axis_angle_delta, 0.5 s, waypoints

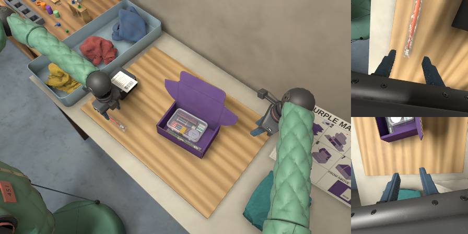R 864 -371 262, -16 28 -95, 97 24 -10, 40. L 561 130 124, 0 -1 -100, 99 13 0, 55. Base. Camera 375 -477 1108, 32 35 -88, 72 -69 -1

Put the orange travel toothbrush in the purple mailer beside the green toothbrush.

right position: 0.0 0.0 0.0; rotation: 0.26 -0.35 -0.90 0.1
left position: 0.6 -4.2 -7.1; rotation: 0.70 0.71 0.02 0.4; gripper: 4.5
base: 0.0 0.0 0.0
